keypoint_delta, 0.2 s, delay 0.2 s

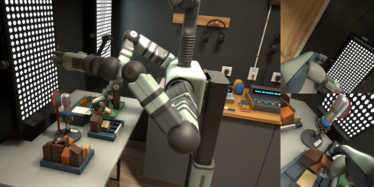R -191 600 1117, 2 100 -9, -97 4 22, 33, tips 13 16 104, 20 62 105, 5 62 105, -8 36 47. L -225 196 775, -36 9 93, 93 3 36, 81, tips 13 10 103, 18 -89 104, 3 -89 105, -11 -90 102. Base. Camera 710, 3 38 92, 100 -7 0

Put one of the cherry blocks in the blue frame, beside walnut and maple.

R500532500486501503514500497t501516496i499491498m501491498r500500500 L500500500501500500501499500
